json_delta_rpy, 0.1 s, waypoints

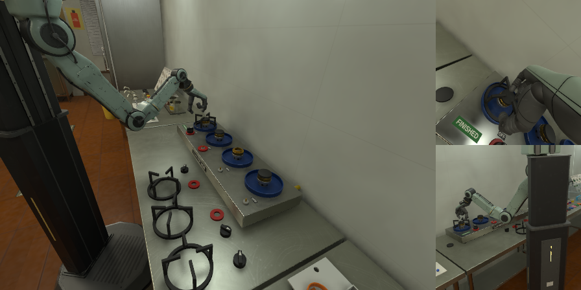R 447 527 183, 0 -1 -100, 77 64 0, 38, tips 19 17 139, 20 95 140, 8 52 89, -13 48 80. Base. Camera 689 -642 603, -8 87 -48, 99 11 4

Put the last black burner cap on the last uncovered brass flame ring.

{"arm": {"position": {"x": -34.3, "y": 36.1, "z": -14.2}, "rotation": {"roll": 0.5, "pitch": 0.0, "yaw": 5.5}, "thumb": {"thumb_x": -0.1, "thumb_y": -0.1, "thumb_z": 0.0}, "index": {"index_x": -0.3, "index_y": 0.1, "index_z": 0.0}, "middle": {"middle_x": 0.0, "middle_y": -0.1, "middle_z": -0.8}, "ring": {"ring_x": 0.0, "ring_y": -0.2, "ring_z": -0.5}}, "base": {"forward": -0.1, "left": 0.0, "turn_left": 0.0}}
